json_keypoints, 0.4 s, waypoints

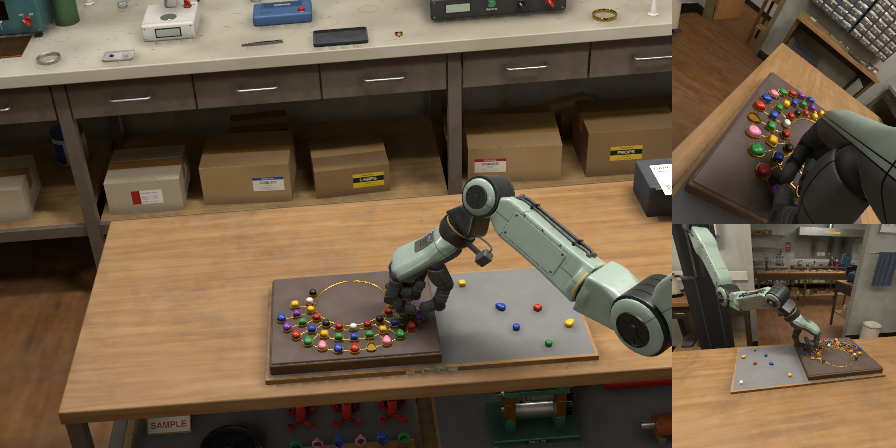R 670 287 54, 0 0 -100, 44 90 0, 0, tips 22 44 129, 24 68 131, 8 52 90, -13 49 80. Camera -637 890 1216, 78 -28 -56, -38 -92 -7
{"arm": {"points": [670.1, 286.5, 173.9, 665.5, 277.9, 53.9, 674.4, 295.9, 54.0], "thumb": [22.3, 43.9, 128.9], "index": [24.3, 68.2, 131.5], "middle": [7.6, 52.0, 89.5], "ring": [-13.5, 48.6, 79.9]}}

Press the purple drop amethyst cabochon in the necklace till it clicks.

{"arm": {"points": [672.8, 285.6, 169.7, 668.1, 277.0, 49.7, 677.0, 294.9, 49.7], "thumb": [22.3, 49.7, 129.0], "index": [25.3, 62.2, 130.5], "middle": [7.4, 52.1, 90.0], "ring": [-13.5, 48.6, 80.1]}}
